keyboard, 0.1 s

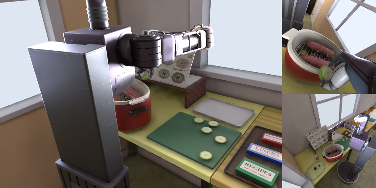R -10 417 1097, 0 100 -1, -100 0 -5, 26, tips 13 13 104, 12 66 105, 6 38 53, -9 35 47, -18 35 43. Base. Camera 628, -3 43 90, 100 8 0

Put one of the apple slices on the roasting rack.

> a22 f4 w7 x15
